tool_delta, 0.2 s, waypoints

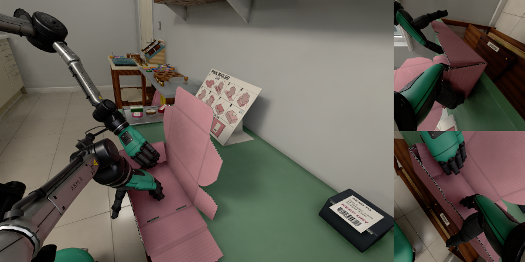R -130 431 341, -8 99 -10, 64 13 76, 96, tips 15 -12 123, 21 106 124, 3 107 125, -13 107 122, -28 104 102. L -137 427 532, 55 74 38, -46 -11 88, 40, tips 10 -24 122, 23 -78 125, 3 -81 126, -13 -73 121, -27 -77 109. Base. Camera 457, 5 49 87, 100 -9 0

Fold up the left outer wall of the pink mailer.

R498498512505500500500t500500500i501500500m499508500r500499500l500500500 L507495508490501509483t503477493i497516497m501511498r500500500l500500500 B500500500
